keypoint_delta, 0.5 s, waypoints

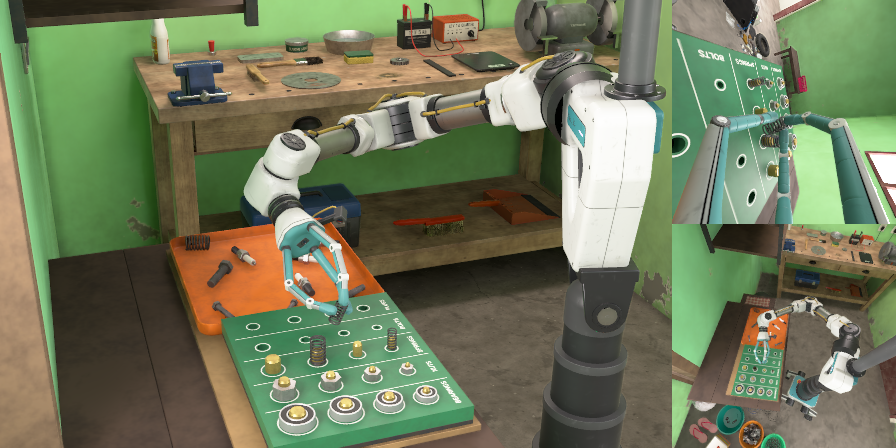R 4 706 1247, 43 36 -83, -50 -67 -54, 13, tips 0 -17 199, 5 3 196, -14 8 199. Base. Camera 825, 0 41 91, 100 1 0

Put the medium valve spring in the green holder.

R519538478507429480510456498t500508498i500500499m507490497 B500500500
